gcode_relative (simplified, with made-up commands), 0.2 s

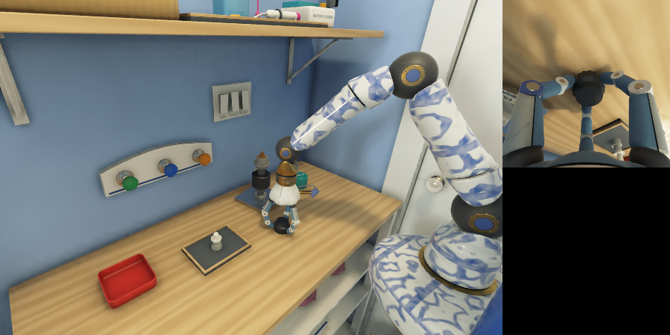R 437 248 19, -3 2 -100, -51 86 3, 46, tips 0 -27 144, 29 15 146, -27 17 146. Camera -77 687 552, 76 -47 -45, -52 -85 2

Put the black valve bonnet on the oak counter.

G91 G1 X0.1 Y-0.3 Z-0.6 A0.0 B0.0 C0.0 S46.0
M100 (thumb) 0.0 -1.5 0.2
M100 (index) 1.9 1.1 0.5
M100 (middle) -1.3 0.3 0.2
